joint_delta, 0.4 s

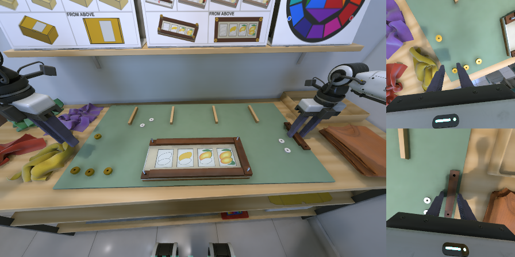R joints 95 58 -101 70 -85 85 11, 527 -451 26, 0 0 -100, 2 -100 0, 43. L joints 126 73 -119 103 -79 94 12, 415 411 117, 0 0 -100, -27 -96 0, 38. Torso joints 274. Base. Head 0 46. Camera 151 0 444, 70 0 -72, 0 -100 0

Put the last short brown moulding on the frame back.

R496500500500499496500493 B500500500
